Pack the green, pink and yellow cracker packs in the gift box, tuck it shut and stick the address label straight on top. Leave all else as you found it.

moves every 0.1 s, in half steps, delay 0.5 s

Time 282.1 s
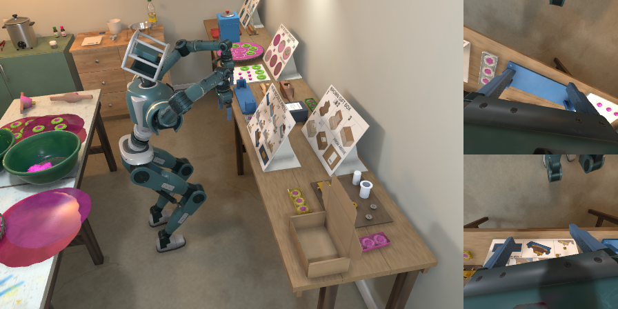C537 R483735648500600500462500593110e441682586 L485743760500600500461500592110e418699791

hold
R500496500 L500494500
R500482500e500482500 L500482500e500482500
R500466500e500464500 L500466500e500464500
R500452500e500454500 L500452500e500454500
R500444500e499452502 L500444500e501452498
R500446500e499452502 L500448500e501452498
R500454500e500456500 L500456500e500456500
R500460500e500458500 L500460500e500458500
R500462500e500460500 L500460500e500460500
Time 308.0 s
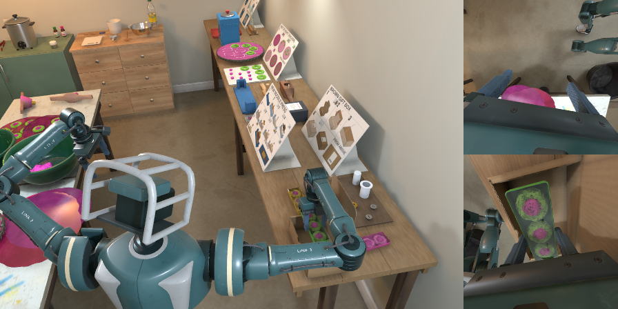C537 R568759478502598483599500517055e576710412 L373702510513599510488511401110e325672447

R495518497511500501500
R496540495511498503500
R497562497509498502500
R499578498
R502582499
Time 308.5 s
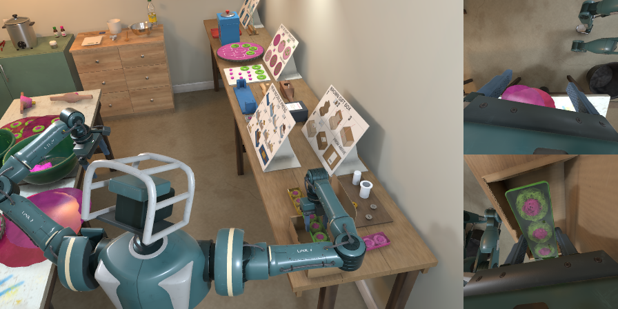C537 R568760478503599484599500517055e576710411 L373702510513599510488511401110e325672447

R504576499
R502562499
R500540500
R501522502502500501513
hold
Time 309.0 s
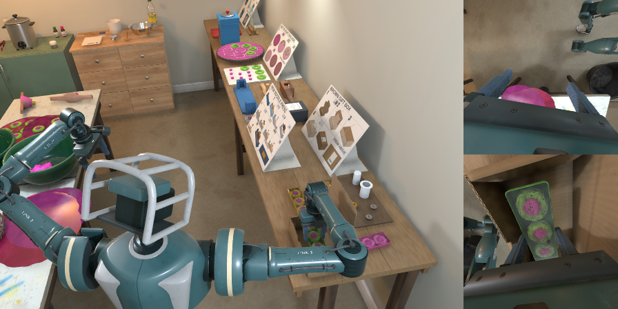C537 R568776477502599490598500517055e576711408 L373702510513599510488511401110e325672447

R500502500500500500500
R500500500
hold
hold
R500488500
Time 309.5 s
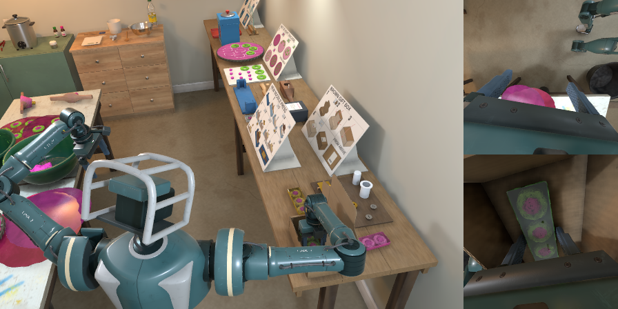C537 R568786477501600491598500517068e576712409 L373702510513599510488511401110e325672447

R498472501
R498442499
R496416501501500502500
R486398508509494508500
R472396518517488516505
R453404538529476529500
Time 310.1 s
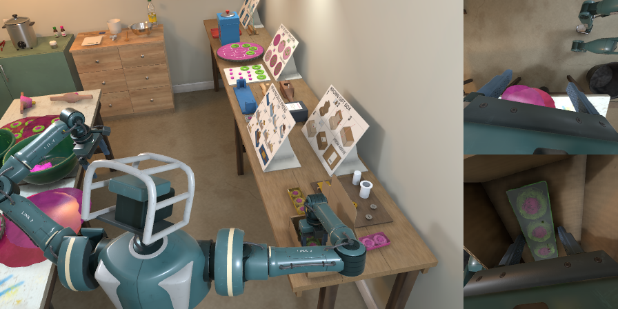C537 R568784477502600490598500518068e576712409 L374702510513599510488511401110e325672447

R437416562537466543504
R427422587542460551500
R426424604540460551504
R436420610536464546500e495494578 Le500500500
R456414608531470541500e488486589
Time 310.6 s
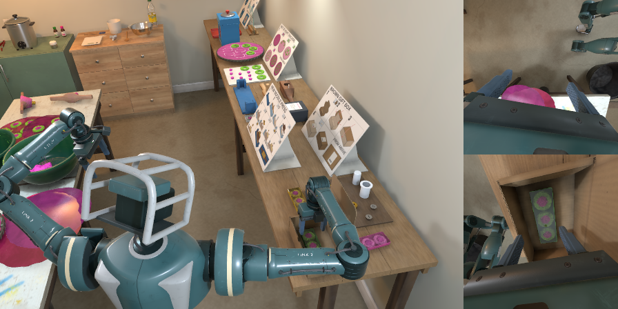C537 R562759481491600502596509527073e576709405 L373702510513599510488511401110e325672447

R490402596528480534500
R524402576526490526500
R561402545525502514500
R588408516520512503500
R604418491517518495500
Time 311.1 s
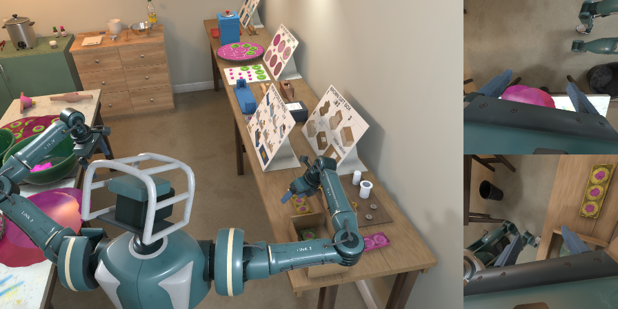C537 R546737506447582522572530563080e575708420 L373702510513599510488511401110e325672447

R602432477514520492500
R580452475510518491500
R555470480506514492500
R528486490
hold
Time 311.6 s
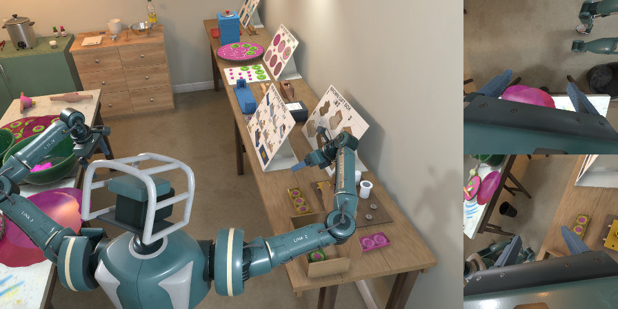C537 R562712516440570538570524567080e572704430 L373702510513599510488511401110e325672447

hold
hold
hold
hold
B499496499
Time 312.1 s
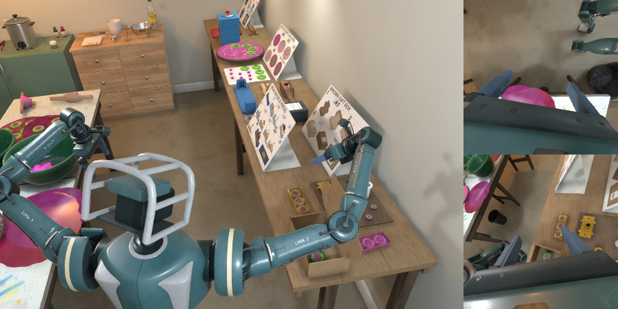C537 R574705512447570548578517561080e573702427 L373702510513599510488511401110e325672447

B496490498
B492483497
B489477495
B487472494
B485468493
B484466493
B483465492
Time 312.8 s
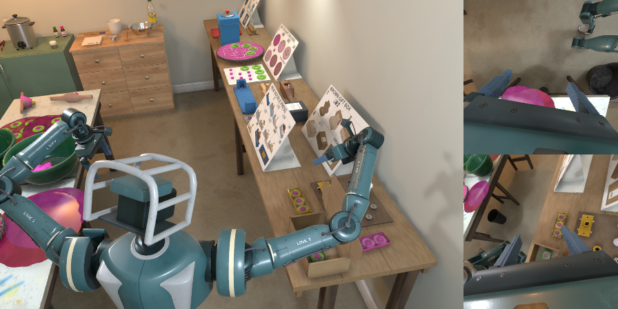C537 R578705510448571548578517560080e576702425 L377702509513599510488511401110e328672446

B483465493
B485467493
B487471494
B489477495
B492483496
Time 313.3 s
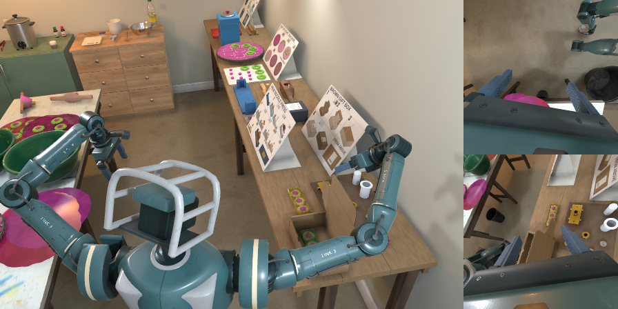C537 R597705497449570549579517558080e593702412 L396702501513599509485511402110e346672440

B495489498
hold
hold
hold
hold
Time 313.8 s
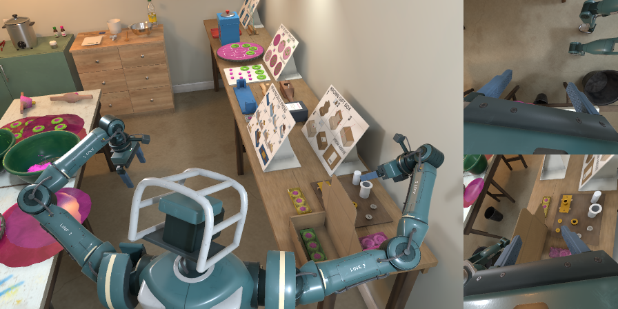C537 R612705487450570550580517557080e605702403 L411702495513599509483511402110e358672435

hold
R504518499499492490500
R508542498498480478500
R513576494496464464500
R521602492495450454500
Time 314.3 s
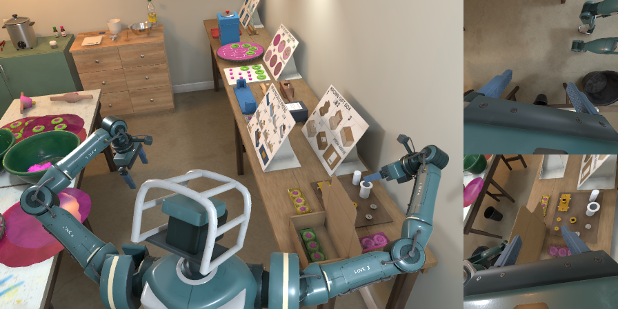C537 R614705486450570550581517557080e608702401 L413702494514599509483511402110e361672434

R524620489494436450500
R523626487493428452500
R522624483490424459500
R520620484490422465500
R520614482488422472500
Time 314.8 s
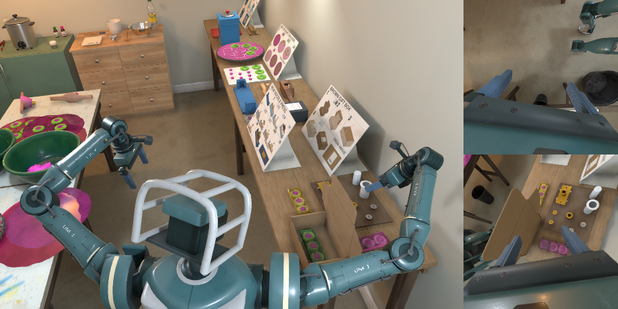C537 R616719485458583538567500574080e607703403 L413702494514599509483511402110e361672434

R520602484488428479500
R515578487489444484500
R510552491493462490500
R505524496496480495500
hold
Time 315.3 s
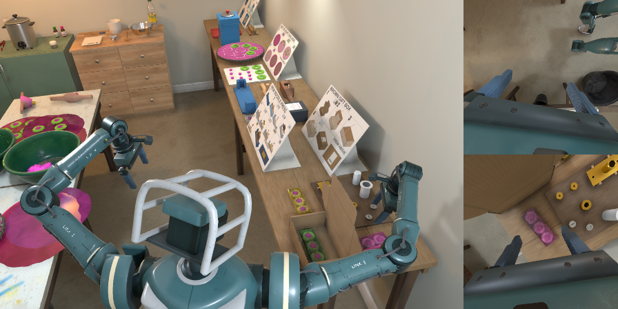C537 R622751481475597507503494600080e606709409 L413702494514599509483511402110e361672434

R500500500
hold
R500502500
R499516502
R495536505500498500500
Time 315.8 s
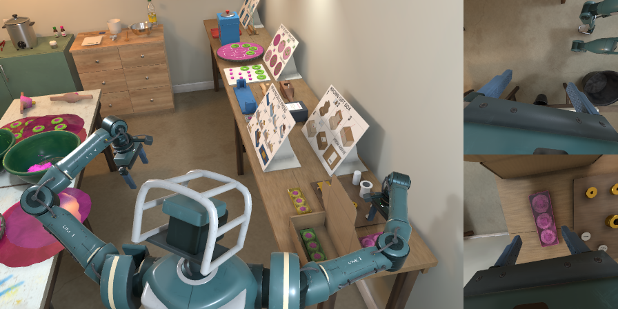C537 R625763479483598495473501596080e605712413 L413702494514599509483511402110e361672434

R492562509500496500500e496512507
R490580507500496500500
R491580505
R494570502
R498548499
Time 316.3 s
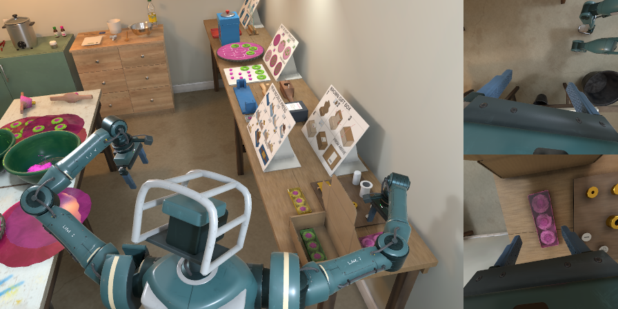C537 R624767480483598495472500596080e605713413 L413702494514599509483511402110e361672434

R498530499502500499500
R498512501
hold
hold
R500500500500500500472
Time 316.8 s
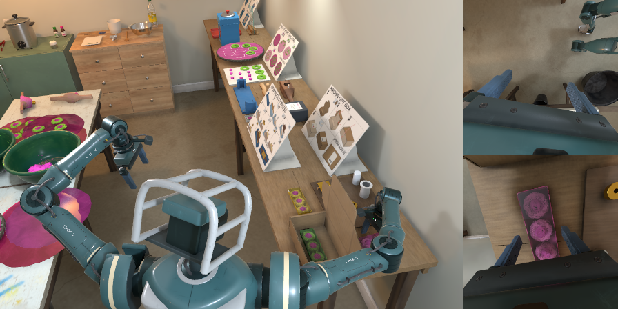C537 R622785481483598494471501596080e603718415 L413702494514599509483511402110e361672434

hold
hold
hold
hold
hold
hold
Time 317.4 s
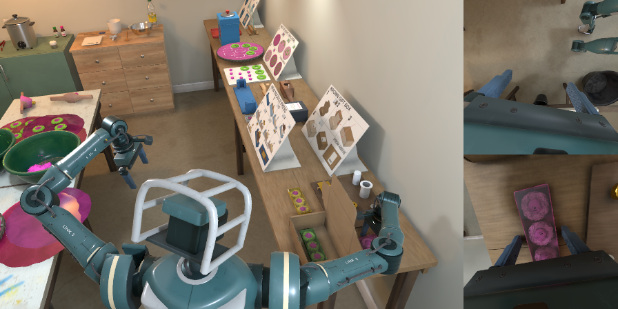C537 R622787481484599495470500596074e603719415 L413702494514599509483511402110e361672434

hold
R500490500
R500476500
R500454500
R500438500
R500440500
R500452500
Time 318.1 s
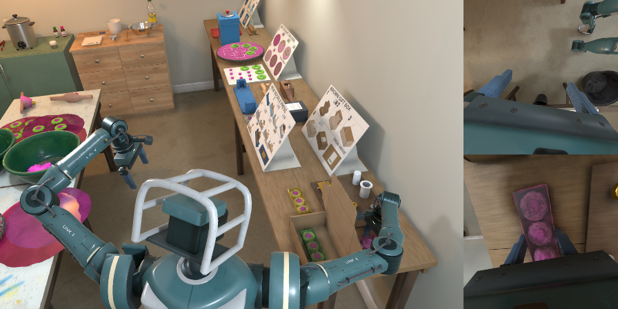C537 R622787481484599495470500596055e603719414 L413702494514599509483511402110e361672434

R500474500
hold
hold
R500500500
hold
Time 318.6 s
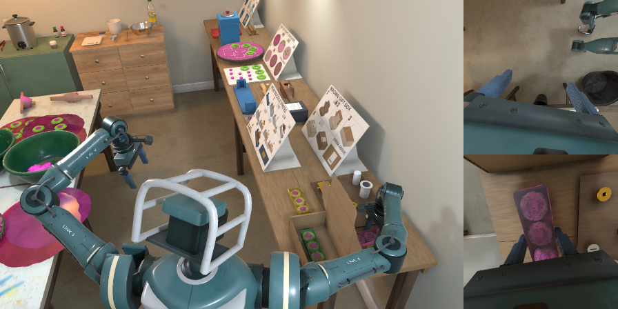C537 R622774481484599495470500596055e604714413 L413702494514599509483511402110e361672434

B501502496
B502505489
B504508480
B505510472
B507513464
B508516457
